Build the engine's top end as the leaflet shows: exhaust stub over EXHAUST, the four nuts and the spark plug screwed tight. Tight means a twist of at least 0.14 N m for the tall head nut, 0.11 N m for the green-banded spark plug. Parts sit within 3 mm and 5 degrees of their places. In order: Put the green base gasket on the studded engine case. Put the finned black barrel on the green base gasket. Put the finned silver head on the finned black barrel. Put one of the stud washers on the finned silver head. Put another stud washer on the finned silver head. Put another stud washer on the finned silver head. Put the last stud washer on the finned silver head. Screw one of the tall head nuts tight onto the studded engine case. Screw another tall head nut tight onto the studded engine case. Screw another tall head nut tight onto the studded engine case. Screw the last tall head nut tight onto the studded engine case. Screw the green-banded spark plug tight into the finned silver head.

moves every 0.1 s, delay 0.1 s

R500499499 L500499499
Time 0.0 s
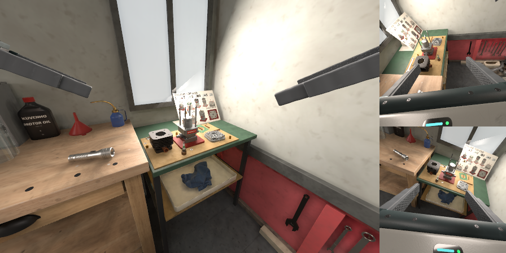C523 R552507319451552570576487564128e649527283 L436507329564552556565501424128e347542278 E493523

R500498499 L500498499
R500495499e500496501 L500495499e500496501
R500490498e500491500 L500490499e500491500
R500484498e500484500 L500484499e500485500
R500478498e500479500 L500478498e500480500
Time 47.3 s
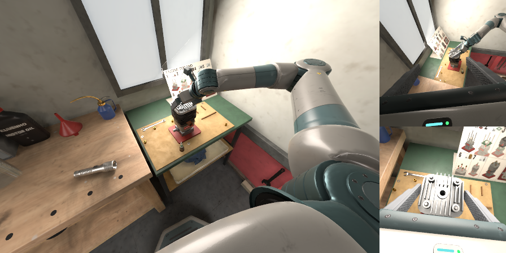C547 R489604390463576554583500556117e598549355 L409498310545552572584501446128e339533235 E476547

R501503498
R501502499
R500501499
hold
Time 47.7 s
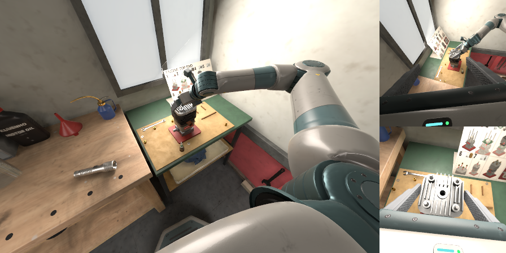C547 R489605390463576554583500556117e598550355 L409498310545552572584501446128e339533235 E476547

hold
hold
R500500499500500500515
hold
hold
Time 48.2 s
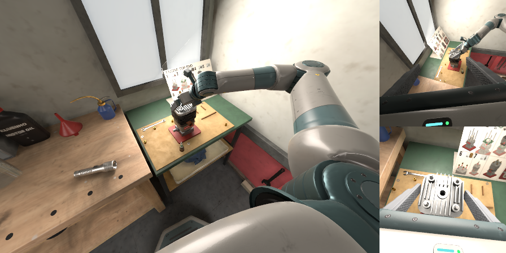C547 R488605390463576554583500556128e598550355 L409498310545552572584501446128e339533235 E476547

R501500499
R502498499e499496500
R503487496e501490499
R506475492
R513465486499500499500
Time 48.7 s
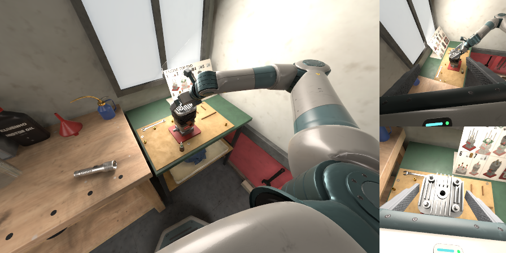C547 R489603389463576554583500556128e599547354 L409498310545552572584501446128e339532235 E476547

R521459481497500497500
R534461474494500495500
R544465468491500494496e529477481
R552473463489499493500e535481476
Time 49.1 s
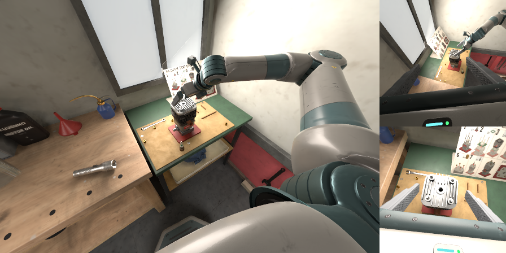C547 R496590383466579551583500556126e606539350 L409497310545552572584501446128e340532235 E476547

R553481461489496493482e540487472
R545504462491490495500e542504470
R532526466495484499483e542518468
R515545473498480503500e537528471
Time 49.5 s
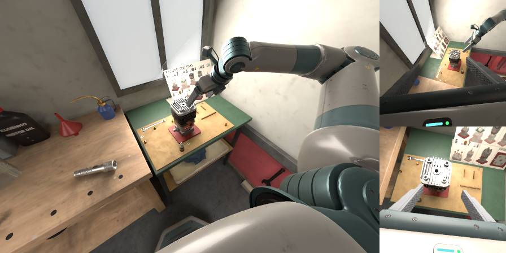C547 R512587372468586541579501561092e619540341 L409498310545552572584501446128e339533235 E476547

R503556480502478506484e532530473
R493561486504478507500
R487563489505478508483
R484564491506478509500
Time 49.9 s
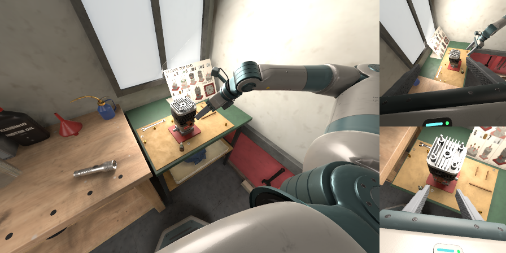C547 R512605365455583533562503578059e628549333 L409498310545553572584501446128e339533235 E476547

R483564492506478510484
R483565492507478510500
R482565493507479510487e495525503
R482563493506480510500e489524508
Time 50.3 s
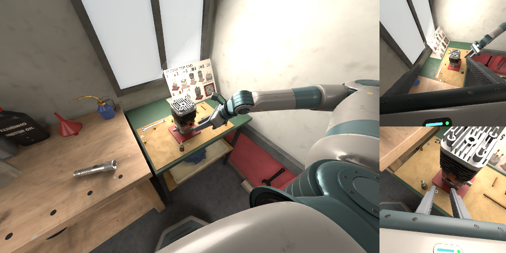C547 R507626363439575525541503591028e629558331 L409498310545553572584501446128e339532235 E476547

R481560494505482509496e484523513
R481553496504486507500e481524515
R481545498503491505500e477523517
R486529499502495503500e483518512
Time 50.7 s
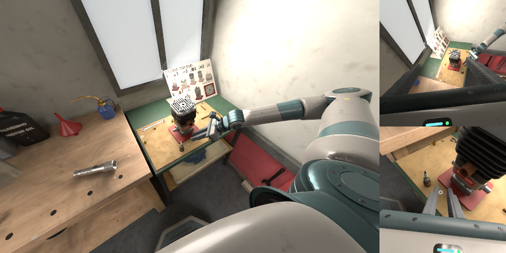C547 R500646362429568516523501597023e624566336 L409498310545553572584501446128e339533235 E476547

R492515499e490510507
R497505499501499500500
hold
hold
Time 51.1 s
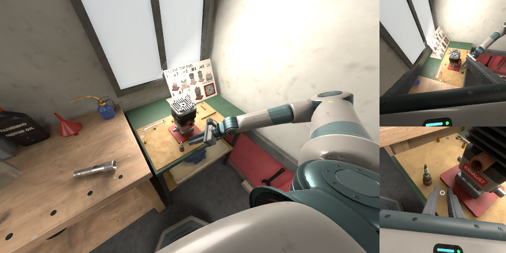C547 R498651362427567514519500598023e622568337 L409498310545552572584501446128e339533235 E476547

hold
R500500499
R499502500
R497503500
R496504501
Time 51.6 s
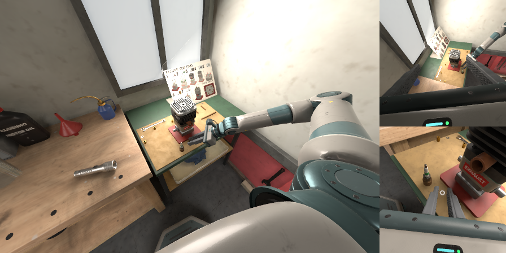C547 R497652362427567514519500598023e621569338 L409498310545552572584501446128e339533235 E476547

R496504501500501500500
R496504501
R496503500
R496504500
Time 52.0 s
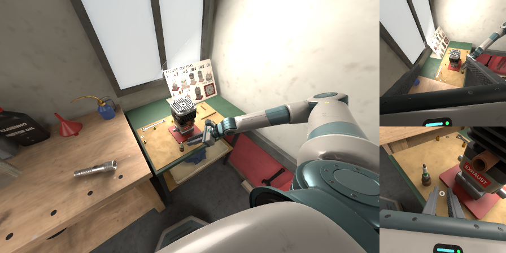C547 R496653363427567515520500598023e620571338 L409498310545552572584501446128e339533235 E476547

R497503500
R498503500
R499502499
R500502499
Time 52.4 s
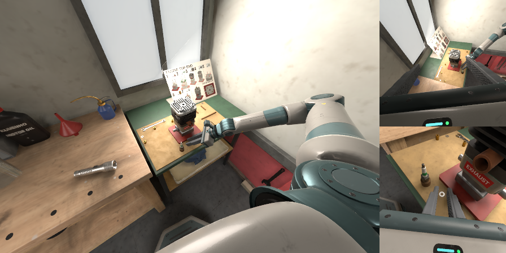C547 R495655363427567515520500598023e619572339 L409498310545552572584501446128e339533235 E476547

R500503499
hold
R500499499
hold
hold
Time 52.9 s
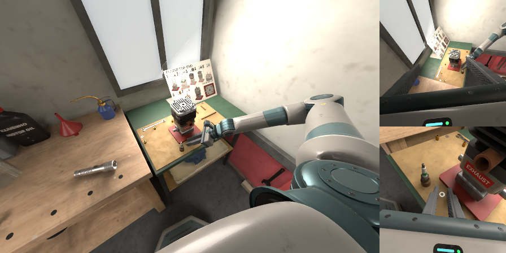C547 R495655363427567515520500598023e619572339 L409498310545552572584501446128e339533235 E476547

hold
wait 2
R500499499500500500489
hold
hold
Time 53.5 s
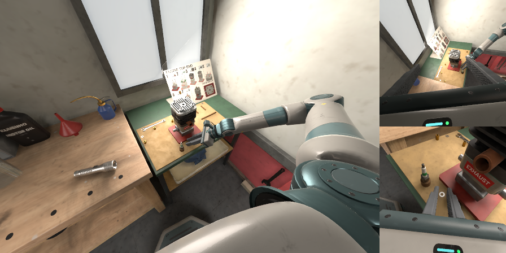C547 R495655363427567515520500598015e619572339 L409498310545552572584501446128e339533235 E476547

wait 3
R500486498
R500472498500501499500
R497456496499503496500
R495446495498506494500e499475506
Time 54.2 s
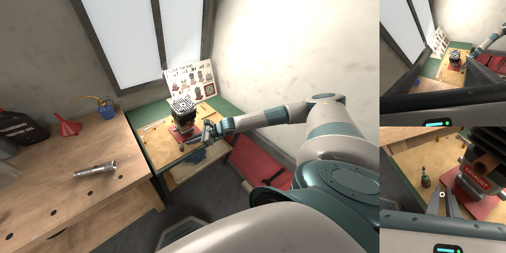C547 R495650363428567515521500598015e620569338 L409498310545552572584501446128e339533235 E476547

R492439492496508491500e492475511
R491436491496510490500e485471516
R490436490495511489500
R491435491496511489500
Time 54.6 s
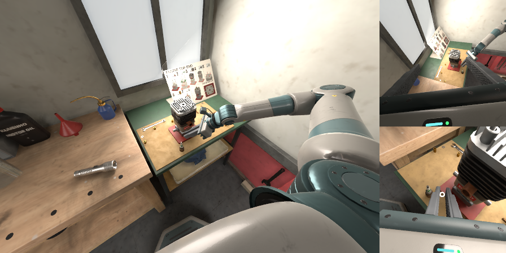C547 R492631361436574519530501595015e617560342 L409498310545552572584501447128e339533235 E476547

R490435491496511489500
R489435492496512489500
R487435494497512491500e460457524
R484435497498513493500
